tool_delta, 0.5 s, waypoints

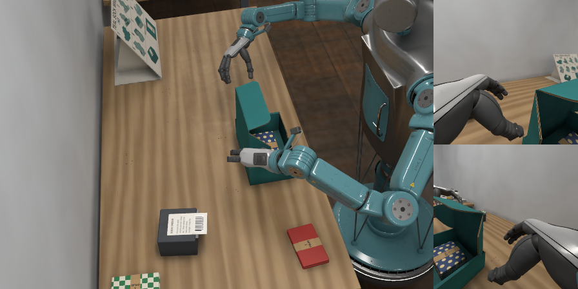R -3 1157 1478, 13 80 -59, -88 -17 -43, 72, tips 15 3 125, 21 91 125, 4 90 125. L 12 1145 1093, -17 70 69, 98 16 8, 72, tips 15 -3 125, 21 -91 126, 4 -91 125. Base. Camera 2119, -5 71 71, 100 7 0

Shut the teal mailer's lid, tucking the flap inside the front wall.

R541566526484514510500t500500500m500500500 L505503498503501508501t500500500i500500501 B500500500
